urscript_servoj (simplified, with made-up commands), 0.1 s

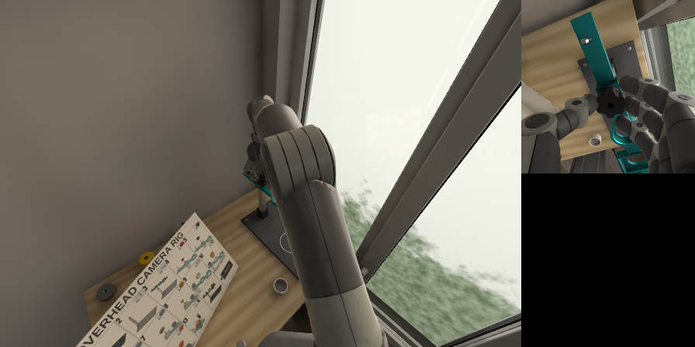R joints -32 37 -22 74 -11 85 53, 667 199 264, 0 0 -100, 38 -92 0, 31, tips 0 -25 176, 30 22 177, 0 29 179, -30 22 177. Torso joints 733. Base. Camera 25 162 831, 76 5 -65, 7 -100 0
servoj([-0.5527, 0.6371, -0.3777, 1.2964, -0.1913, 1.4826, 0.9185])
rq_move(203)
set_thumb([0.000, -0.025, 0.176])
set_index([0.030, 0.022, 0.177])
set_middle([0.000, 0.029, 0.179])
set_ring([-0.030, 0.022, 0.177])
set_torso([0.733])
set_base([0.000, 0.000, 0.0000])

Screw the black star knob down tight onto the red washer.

servoj([-0.6174, 0.6568, -0.4858, 1.2939, -0.1271, 1.4960, 1.3423])
rq_move(229)
set_thumb([0.000, -0.016, 0.173])
set_index([0.030, 0.019, 0.176])
set_middle([0.000, 0.019, 0.176])
set_ring([-0.030, 0.019, 0.176])
set_base([0.000, 0.000, 0.0002])
